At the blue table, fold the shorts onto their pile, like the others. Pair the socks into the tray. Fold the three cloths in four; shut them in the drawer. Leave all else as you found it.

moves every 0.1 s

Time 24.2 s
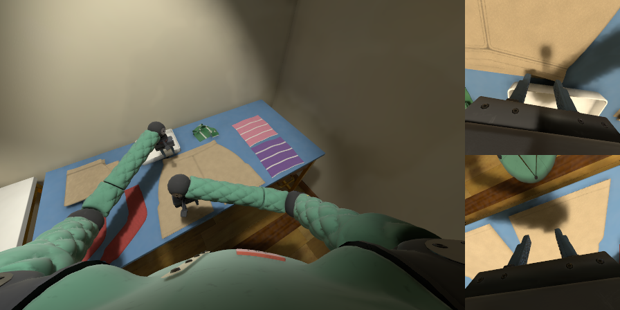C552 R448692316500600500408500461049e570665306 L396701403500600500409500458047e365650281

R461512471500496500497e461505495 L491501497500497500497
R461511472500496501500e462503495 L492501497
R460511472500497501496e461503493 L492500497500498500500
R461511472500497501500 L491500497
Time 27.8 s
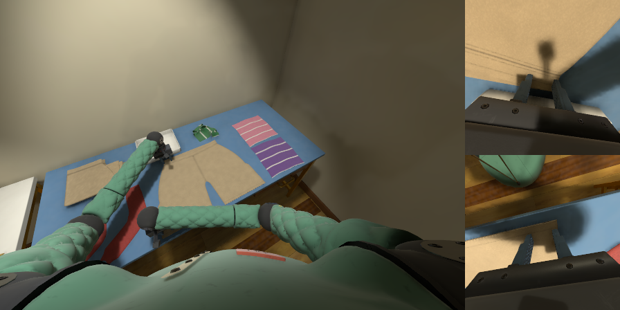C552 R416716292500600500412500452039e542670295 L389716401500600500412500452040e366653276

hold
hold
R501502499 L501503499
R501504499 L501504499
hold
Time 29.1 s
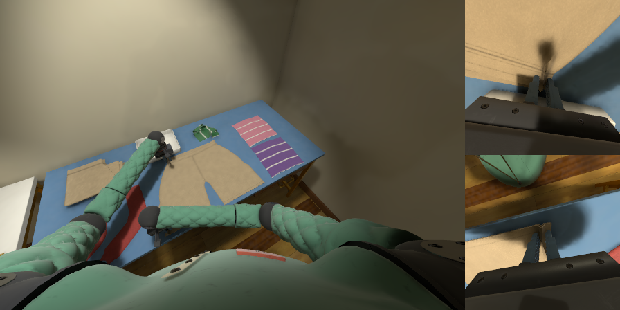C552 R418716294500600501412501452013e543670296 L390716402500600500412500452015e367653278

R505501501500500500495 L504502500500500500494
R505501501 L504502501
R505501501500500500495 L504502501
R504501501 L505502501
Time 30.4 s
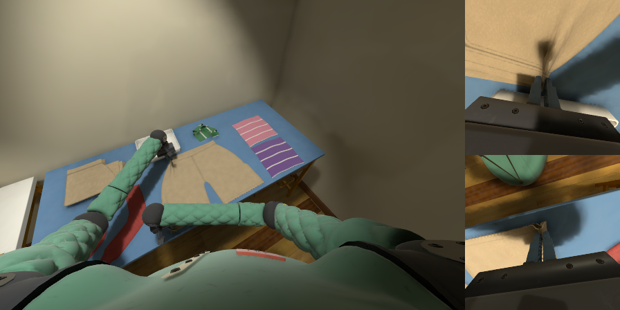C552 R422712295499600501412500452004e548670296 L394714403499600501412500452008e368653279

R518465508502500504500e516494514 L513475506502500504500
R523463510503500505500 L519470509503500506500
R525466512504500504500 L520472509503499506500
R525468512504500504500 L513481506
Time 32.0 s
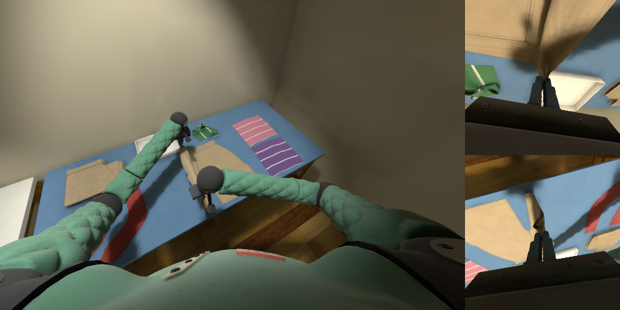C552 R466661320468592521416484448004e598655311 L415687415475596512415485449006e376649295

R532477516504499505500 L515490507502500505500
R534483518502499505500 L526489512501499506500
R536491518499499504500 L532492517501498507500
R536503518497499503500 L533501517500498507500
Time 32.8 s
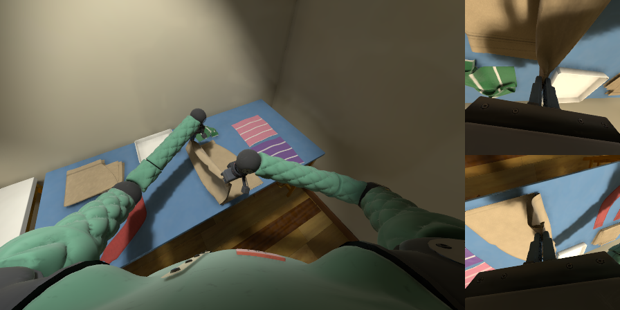C552 R493664335462591513419473447004e632641302 L431686424463592511419474447006e390648307

R529522516493499500500 L500501499500500501500
R529523516493499500500 L510509505499499502500e517495515
R529523516493499499500 L521517511497498504500
R529525515493499499500 L526521514497498504500
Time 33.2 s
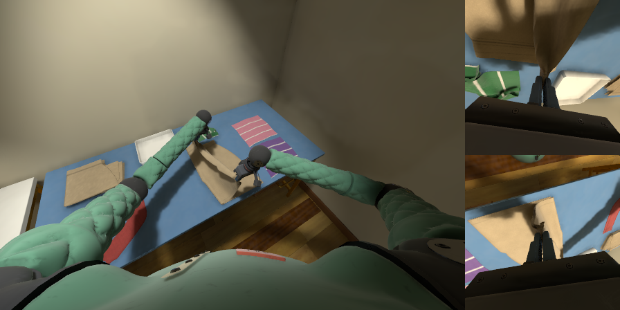C552 R507675343462593502420469449004e644634298 L438692428459591508421469447006e396647312

R528527514493499500500 L525522514497499504500
R525528513494499500500 L521520510498500503500
R524529512494500500500 L516516507499500503500
R522529511495500500500 L507509503499499501500
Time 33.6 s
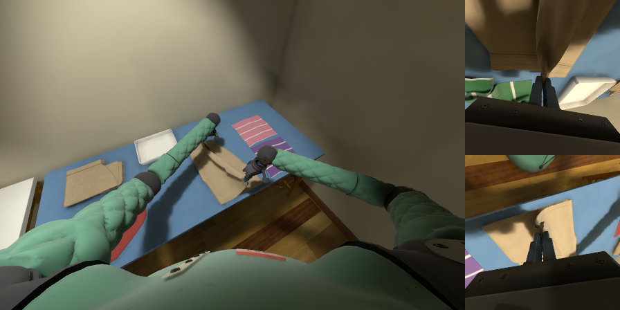C552 R517688348462592492420463452004e648632293 L446701432455589504423464447006e408646317

R522530512495500499500 L502503501
R523531512494500499500 L504506502499500501500
R523531512494500499500 L510514505499500502500
R523532512495500500500 L515520508498499503500
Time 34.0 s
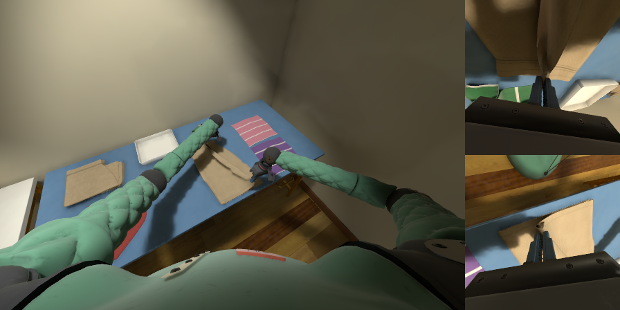C552 R527700354463592485420460454004e650631292 L448705434454589503424462447006e414645320

R521530511495500500500 L516520509
R517526509496500499500 L513517506499500502500
R510517505497500499500 L505510502
R504509501 L501503500500500500500
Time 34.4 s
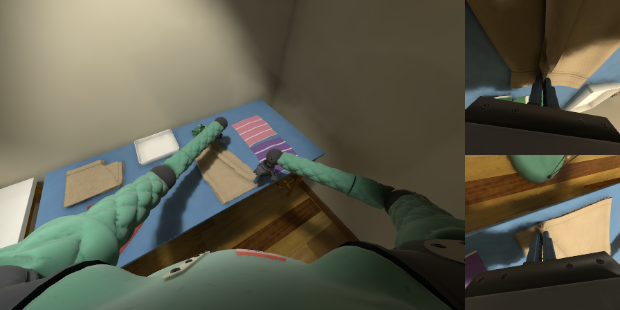C552 R533713358463591479420458457004e648633290 L453713436451587500426459447006e423643323

R501501499
hold
L499499499
hold
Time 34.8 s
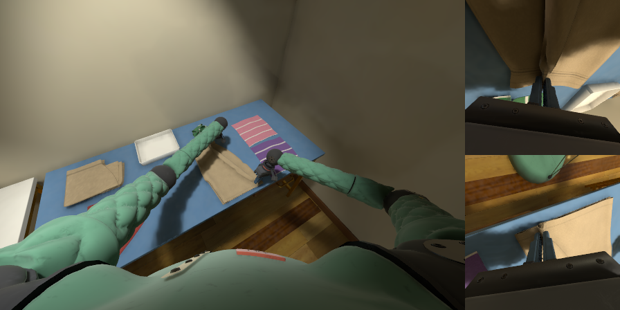C552 R534713358463591480420458457004e649633291 L454712437452588500425459447006e424643324

hold
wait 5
L499499499
hold
hold
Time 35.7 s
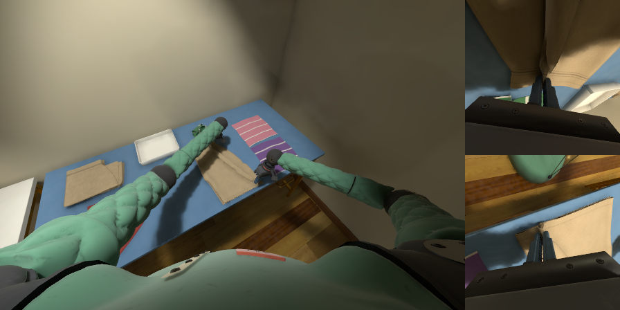C552 R534713358463591480420458457004e649633291 L454713437452588500426459447006e424643324

hold
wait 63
R499499499502500497500 L499499499501501497500
R500500499504500494500 L499500499502502493500
R500500499506500489500 L499501499502503488500
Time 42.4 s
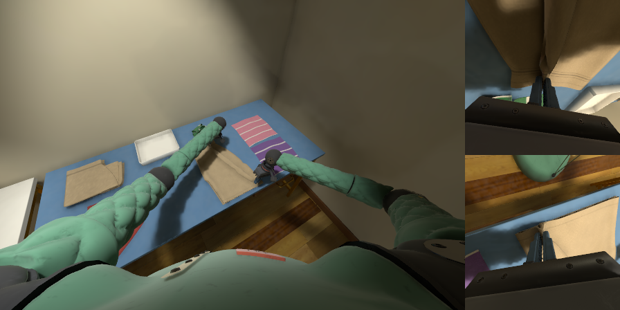C552 R534713358468593483418464456004e648633291 L454713437458591502422465448006e422644322

R500501499507500486510e491499514 L500502500503503484510e489504495
R501501500508499485504 L502502501504503483503
R504501501508500485519 L503501502505504483513
R508501504508500485500 L508500503507504484500
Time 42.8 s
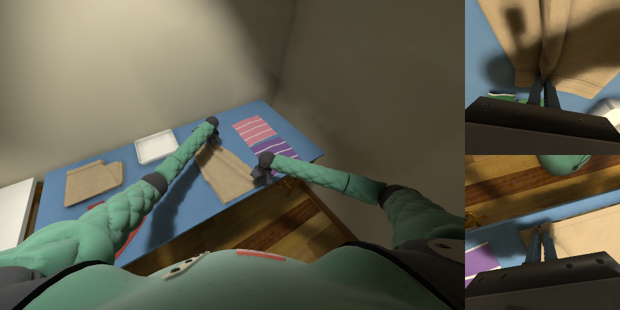C552 R536714359489599494413488453015e646633296 L455714438481598509414488451018e415648317

R512500505508500486500 L512499505507503487500
R516499508505500491500 L515500507505501492500
R518499509 L518499509502501496500
R520499510 L520498510
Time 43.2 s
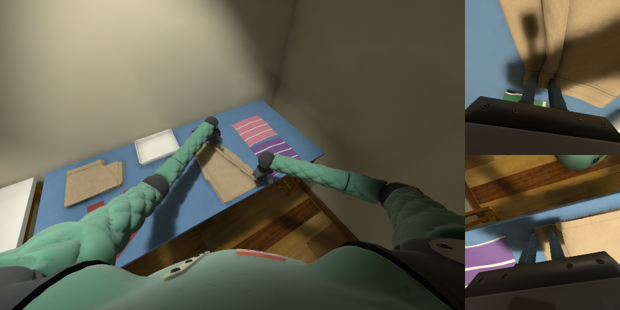C552 R543715363500600500412500452023e647631297 L462714442492598515412500452024e416650316

R518498510 L519498510500500500500
R514492508 L514493507
R510485505 L511485505
R507480503 L507479503
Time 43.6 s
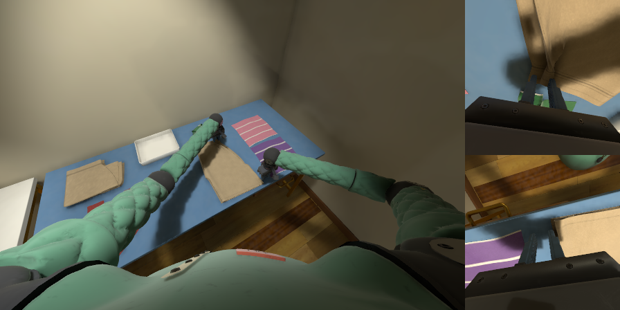C552 R549711366500600500412500452023e650627296 L468710445491598515412500452024e422647319

R504478501 L504478502
R504477501 L503478501
R504478502 L504478501
R503482502 L503481501
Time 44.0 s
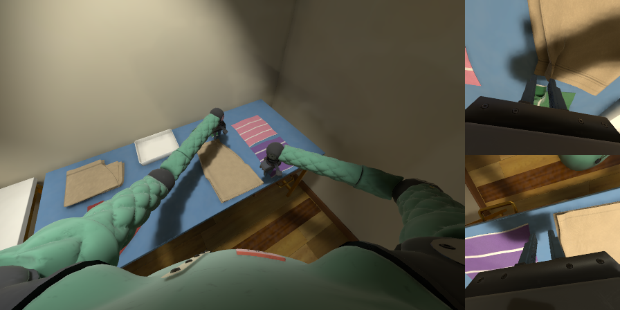C552 R551703367500600500412500452023e653624296 L470703446491598515412500452024e422645321

R502487500 L502486501
R500492499 L501492500
hold
hold
hold
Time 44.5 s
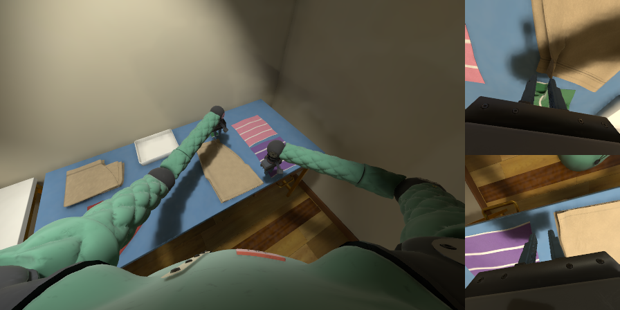C552 R551699367500600500412500452023e654622297 L471699446491598515412500452024e422644322

hold
Le504493507
R498499499 L498499499
L497498499
hold
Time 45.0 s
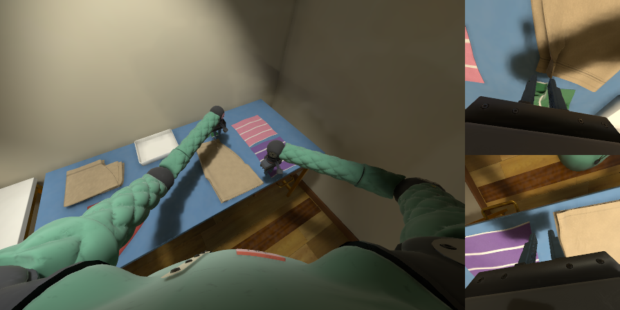C552 R551700367500600500412500452023e653622297 L471699446491598515412500452024e421644322

hold
hold
R496498501500497500503 L498499494500504500503
R492498504500493500506e492500512 L497499488499508500506
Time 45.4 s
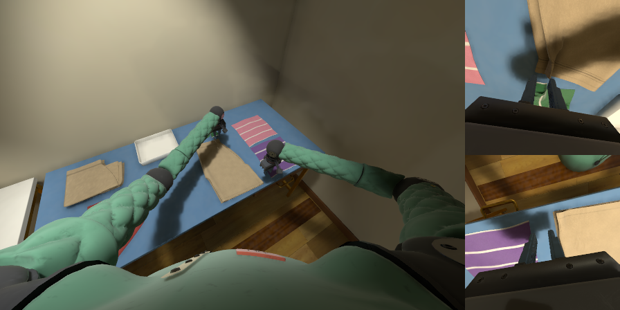C552 R550700368500600500414499449023e653622297 L470699445492598515410499456024e420644322

R488498507500488500500 L495499483498512500500
R486498510501485500508 L495498480498515500503
R485498510500485499500 L493499477498516500500
R485498510500485499504 L494499477497517500504
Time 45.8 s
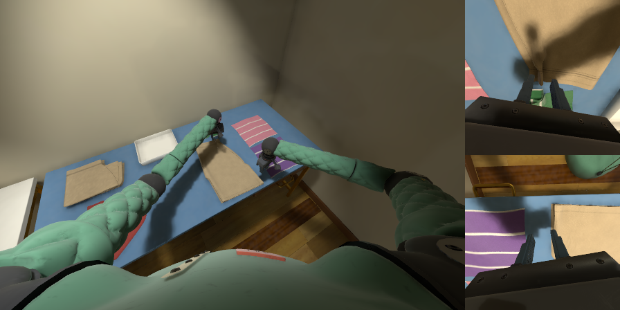C552 R544699373500600500426500432037e649622303 L468699436495599514403498477037e413648317

R484498510500484500500 L494498477497517500500
R485498511500484500503 L495498477497517500503
R484498511500484500500 L494499477497517501500
R485499511500484500504 L494498477498517500504
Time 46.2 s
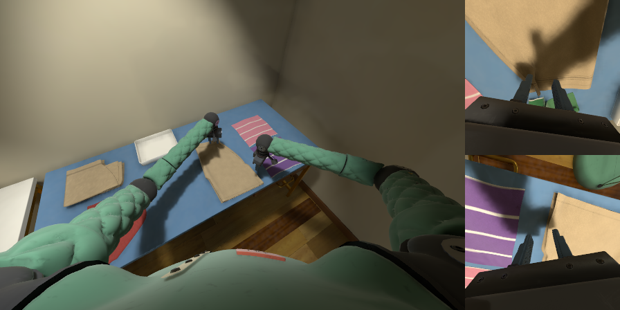C552 R538699378500600500445500417044e643623310 L466699427497599511400497503044e404649312

R485498511501484500500 L494499477498517500500
R484498510501484500503 L494499477497517500504
R485498510500485500500 L494499477497517500500
R484498510500484500504 L493498476497517500503e484496497
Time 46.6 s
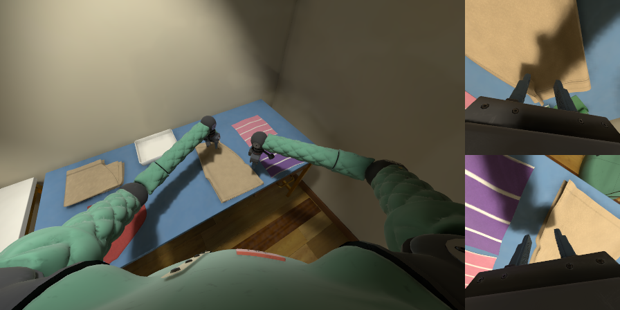C552 R532699383500600500466500406051e638622316 L464699417499600508404497528051e396650307

R484498511500484500500 L494499476497517500500
R485498511500484500503 L494498477497517500504
R484498510500484500500 L494499477498517500500
R485498511501484500504e482496518 L494499477498517500503
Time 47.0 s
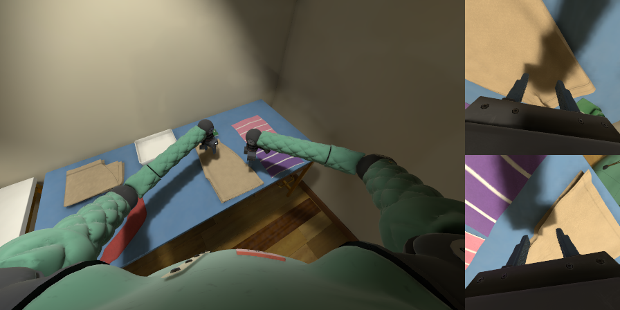C552 R526699388500600500490500401058e632622322 L462699407500600505414498552058e387649303

R484498510501484500500 L494499477497517501500
R484499511500484500500 L494500475497518501500
R483501512500485500500 L494502474498517500500
R481504513500484500500 L495504472498517500500
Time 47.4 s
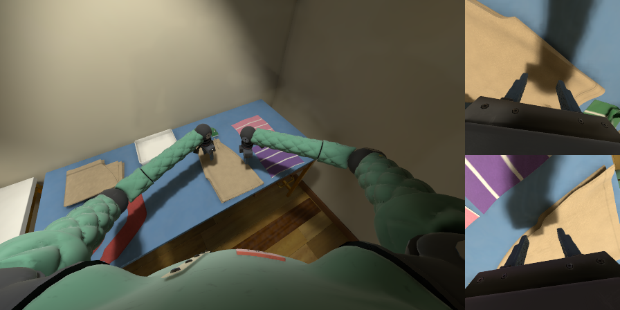C552 R519700393500600500514500401058e626620328 L460700397500600501431499572058e380648299

R480507515500484500500 L497507471499517500500
R479510516500484500503 L498510469499517500503
R479515516501485500500 L498515467500517500500
R480518516501485500500 L499519468500516500500
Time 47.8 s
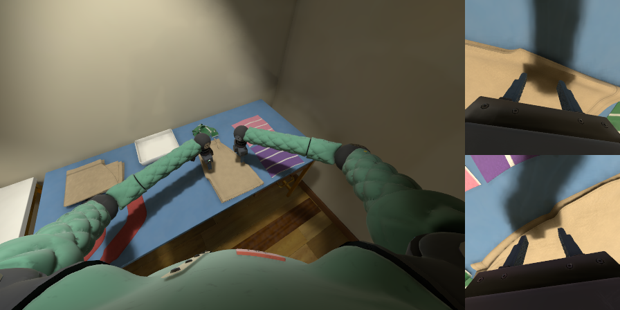C552 R511705400500600500534500406061e616621334 L459705386500600501449499586061e372648293

R486520510500490500500 L499521478500511500500
R495519504 L500519491
R500513500 L500514496
L501504499500500500500
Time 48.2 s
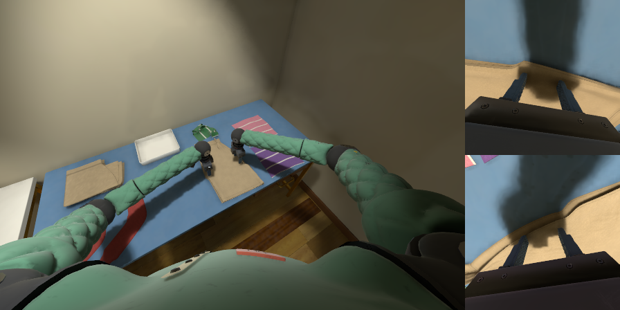C552 R508713403500600499542499409061e610624335 L459713380500600500458500591061e371649289

L501498500500500500497
L500498499500500500496
L500498499
L500498499500500500503
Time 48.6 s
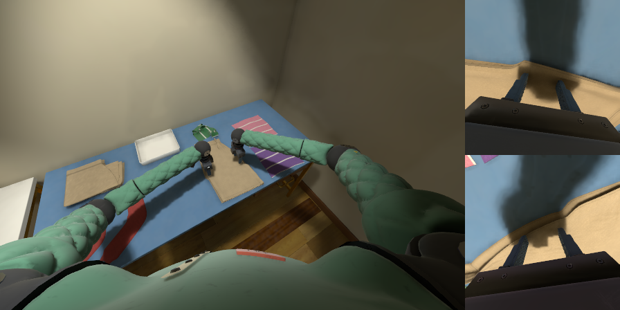C552 R508713403500600500542500409061e610624335 L459713380500600500458500591057e371649289

hold
hold
hold
hold
R501499499 L501499500
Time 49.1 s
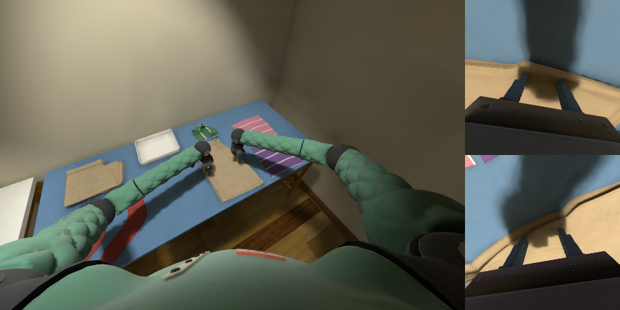C552 R508713403500600500542500409061e610624335 L459713380500600500458500591060e371649289

hold
R501498499
R501498499 L501499499
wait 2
R500502499 L500501499
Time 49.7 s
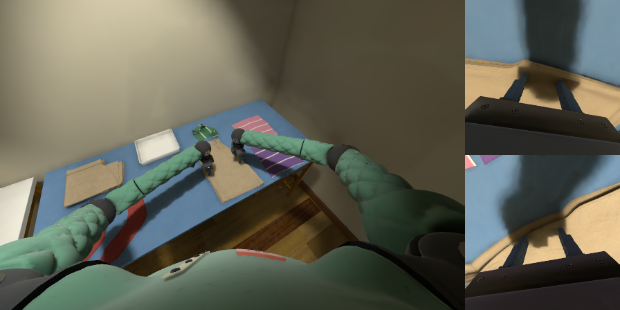C552 R508713403500600500542500409061e610624335 L459713380500600500458500591060e371649289

R500505499 L500505499
R500507499 L500507499
R500506499501500500497 L501506499
R501503499501500500496 L501503499
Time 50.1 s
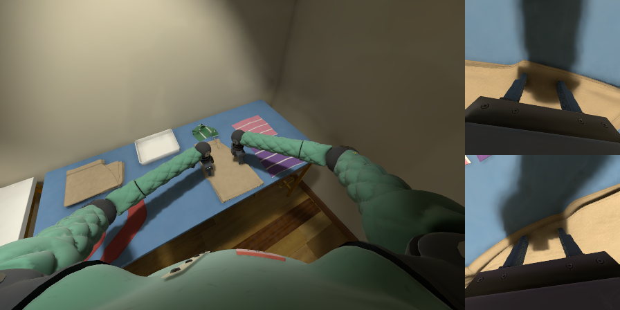C552 R508716403500600500542500409061e609625335 L459716380500600500458500591060e372650289

R501501499500500500509
hold
hold
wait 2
R500501499500500500493 L501503499500500500493
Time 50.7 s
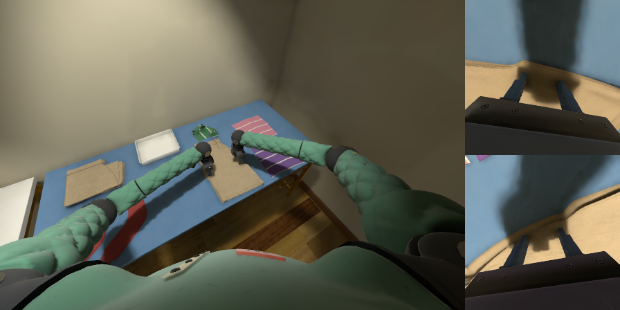C552 R508716403500600500542500409060e609625335 L459716381500600500458500591060e372650290

hold
hold
L500503499500500499504
hold
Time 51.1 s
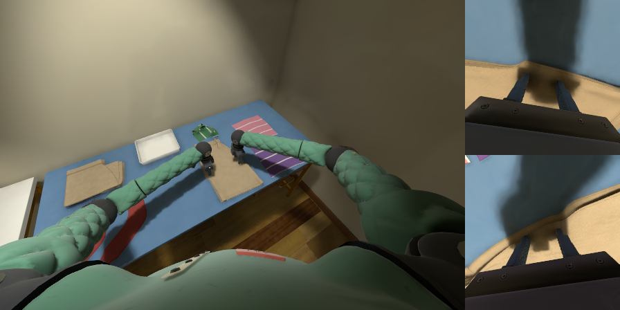C552 R508716403500600500542500409053e608625336 L459716381500600500458500591053e372650290

hold
L500503498500500500497
hold
hold
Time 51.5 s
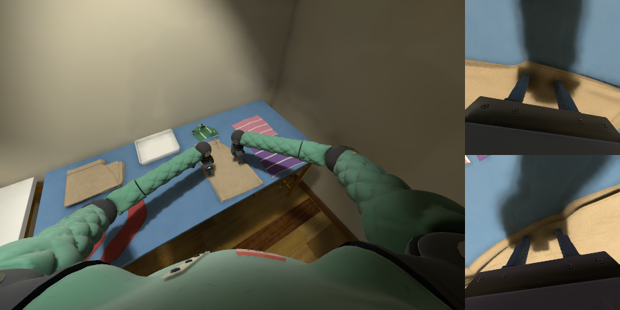C552 R508716403500600500542500409053e608625336 L459716381500600500458500591051e372650290

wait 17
L500503498500500500503
hold
hold
hold
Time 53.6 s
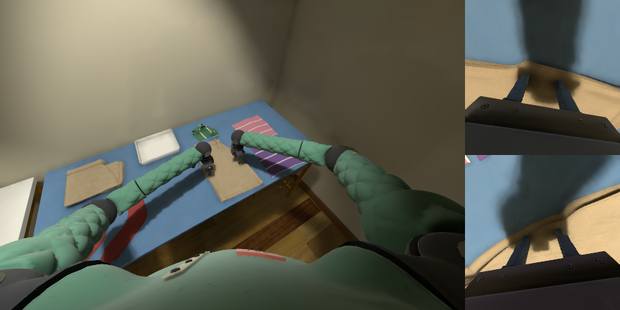C552 R508716403500600500542500409053e609625335 L459716381500600500458500591054e372650290

L500503499500500500497
hold
hold
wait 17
R501501499500500500492 L500503498500500499494
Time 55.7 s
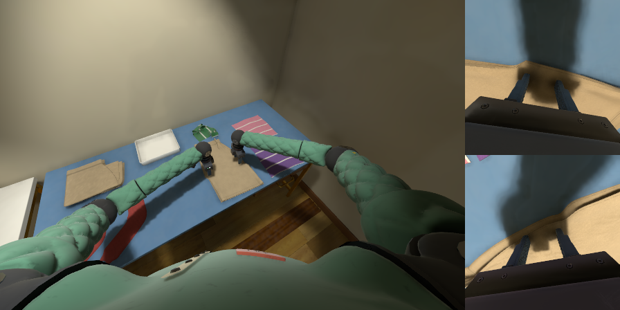C552 R508716403500600500542500409053e609625335 L459716381499600500457500591051e372650290

hold
hold
hold
hold
hold
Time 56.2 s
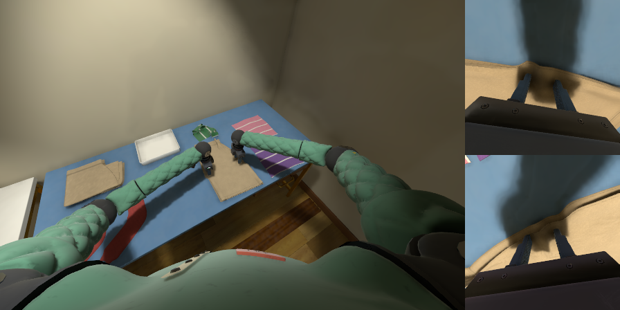C552 R508716403500600500542500409045e609625335 L459716381500600500457500590046e372650290

R501501499500500500492 L501503498500500500492
hold
hold
hold
R501501498501500500493 L500503498500500500493
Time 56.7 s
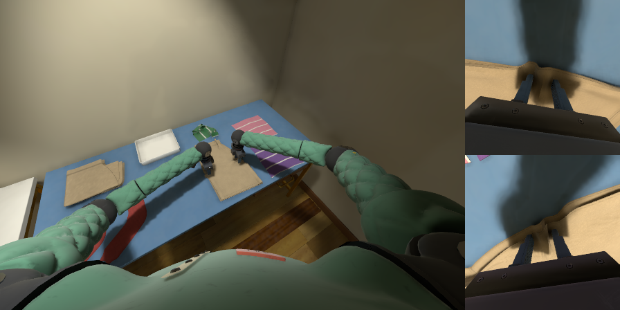C552 R508716403500600500542500409037e609625335 L459716381500600500457499590038e372650290

hold
R501501499500500500497 L500503498500500499497
hold
R500501499500500500495 L500503499500500500494
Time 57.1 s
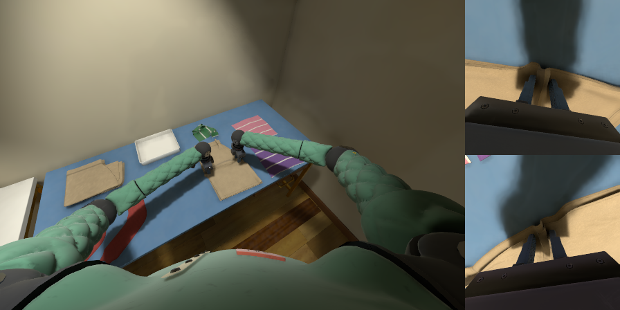C552 R508716403500600500543500410028e609625335 L459716381500600501457500590029e372650290

hold
R501501499500500500497
hold
R501501499500501500494 L501503498500500500492
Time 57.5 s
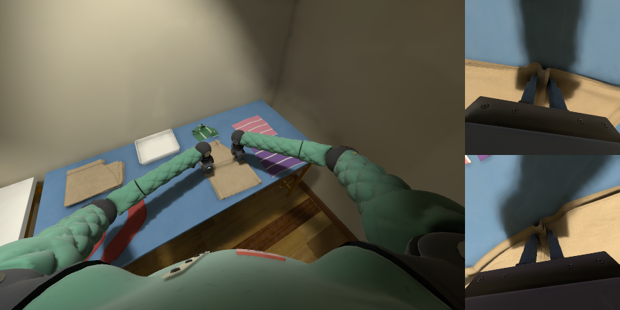C552 R508716403500600500543500410021e609625335 L459716381500600501457499590024e372650290

hold
hold
L500503498
R501501498500500500492 L500503498499500499493
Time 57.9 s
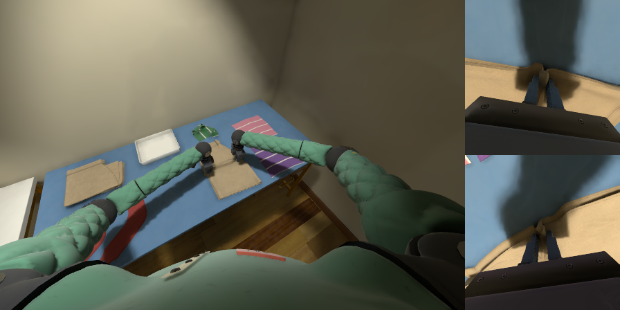C552 R508716403500600500542500409009e609625335 L459716381500600501457499590010e372650290

hold
L500503498500500500500
hold
R501501499500500500495 L500503498500500500495
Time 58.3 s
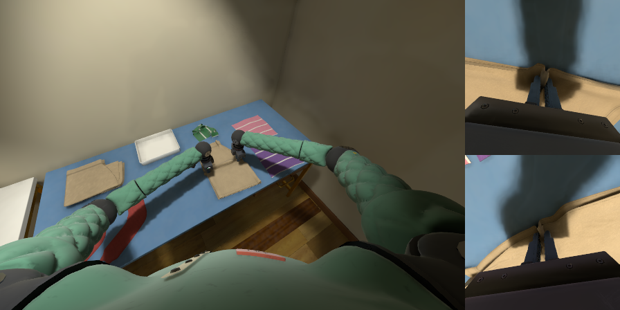C552 R508716403500600500542500409009e609625335 L459716381500600500457500590010e372650290

R501501499500500500495 L500503498500500500495
hold
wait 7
R501493499 L500495498
R501484499 L500486498
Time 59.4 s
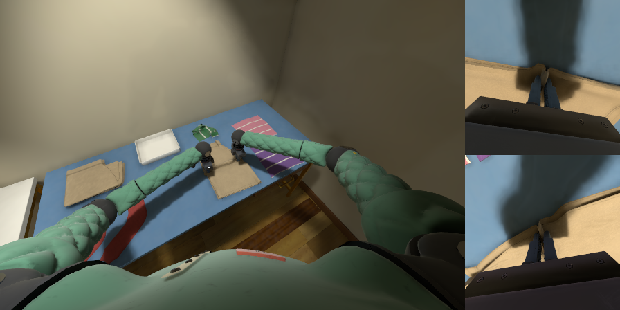C552 R508715403499600500542500409007e609625335 L459715380500600500457500590008e372650290

R501473499e502488507 L500474499
R500463498501500500500 L500463498501500500500
R501460499503500501500 L501460498502500501500
R501459498503500501500 L500459498503501502500
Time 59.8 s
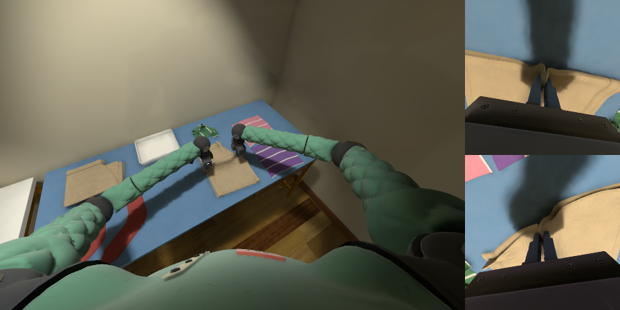C552 R508701402499600502542502409007e614619336 L460702380499600502457498590008e369647290

R501460498503499501500 L500459499504500502500
R500460500503499501500 L500460499504500501500
R500461500503500502500 L501461499503500501500
R500461499504500502500 L500462499503500502500
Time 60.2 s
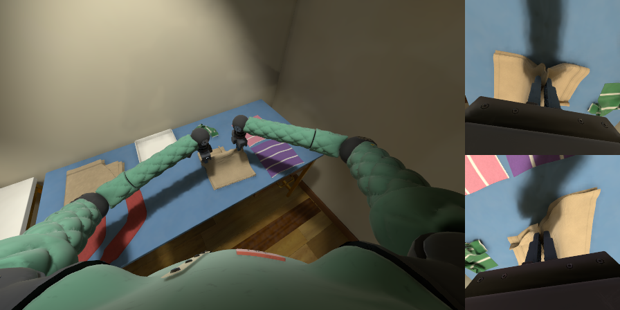C552 R508685403497600507542507410007e619613337 L459685380497600507458492590008e366643293

R501460499504500502500e507485505 L500460500503501502500
R500460498504501501500 L500460500504501502500
R500460497504502502500 L499460501504502502500
R501461496505504502500 L497460504505504502500
